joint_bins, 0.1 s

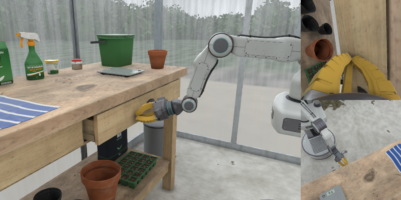R joints -16 78 86 -55 87, 705 188 22, 91 26 -33, 30 15 94, 0. Torso joints 457. Camera 144 1074 411, 47 -84 -28, -87 -49 1

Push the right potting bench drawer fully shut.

129 131 118 135 128 0 128
